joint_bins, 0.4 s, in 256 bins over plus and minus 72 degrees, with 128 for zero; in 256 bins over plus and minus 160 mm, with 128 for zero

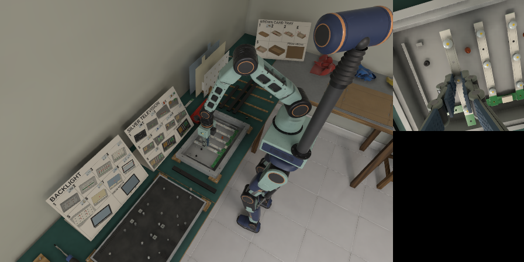R joints -36 44 -10 120 21 18 9, 389 187 63, 0 -1 -100, 1 -100 1, 13. Torso joints 446. Base. Camera -34 966 1226, 34 -55 -76, -84 -54 0

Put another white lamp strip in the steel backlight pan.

130 133 130 126 129 124 127 0 128 128 128 128
